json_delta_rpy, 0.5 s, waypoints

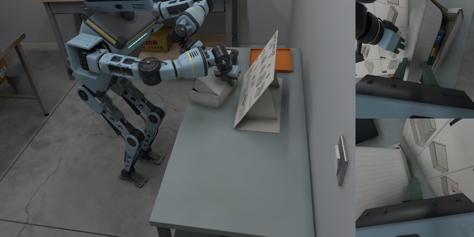R 678 25 859, 9 39 -92, 100 -3 8, 0. L 551 19 929, 68 1 -74, -74 -1 -68, 38. Base. Camera 1242 -1313 1832, -44 65 -62, 87 49 -10

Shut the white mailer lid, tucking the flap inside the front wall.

{"right": {"position": {"x": 0.1, "y": 0.0, "z": -1.8}}, "left": {"position": {"x": -11.2, "y": 0.5, "z": -30.1}, "rotation": {"roll": 0.4, "pitch": -8.8, "yaw": 0.0}, "grip": 0.38}, "base": {"forward": 0.1, "left": -0.1, "turn_left": 0.0}}
